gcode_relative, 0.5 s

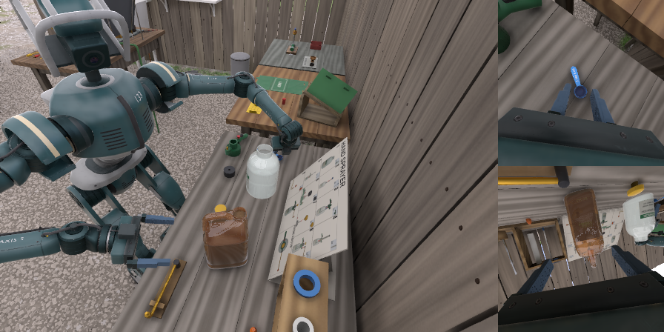R 428 -183 154, 75 61 -25, -63 78 0, 110. L 471 433 48, -30 38 -87, 78 63 1, 37. Base. Camera 774 -383 746, -36 64 -68, 86 51 3

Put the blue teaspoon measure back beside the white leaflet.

T2 G91 G1 X1.0 Y3.7 Z-20.7 A0.1 B0.6 C1.6 S36.9
